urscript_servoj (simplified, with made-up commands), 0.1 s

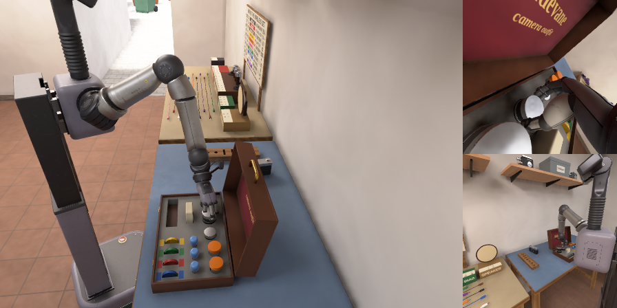R joints 131 22 -35 115 82 22 -21, 305 -491 70, -3 -2 -100, -18 -98 3, 47, tips 12 3 105, 20 63 106, 5 64 105, -9 37 46. Torso joints 832. Base. Camera -44 -1129 803, 46 69 -56, 85 -53 4
servoj([2.2935, 0.3819, -0.6034, 2.0066, 1.4273, 0.3872, -0.3725])
rq_move(105)
set_thumb([0.012, 0.003, 0.105])
set_index([0.020, 0.063, 0.106])
set_middle([0.005, 0.064, 0.105])
set_ring([-0.009, 0.037, 0.046])
set_torso([0.832])
set_base([0.000, 0.000, 0.0000])

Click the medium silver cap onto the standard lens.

servoj([2.2933, 0.3814, -0.6028, 2.0059, 1.4299, 0.3873, -0.3752])
rq_move(89)
set_thumb([0.012, 0.002, 0.104])
set_index([0.020, 0.068, 0.106])
set_middle([0.005, 0.069, 0.105])
set_ring([-0.009, 0.036, 0.048])
set_base([0.000, 0.000, -0.0001])
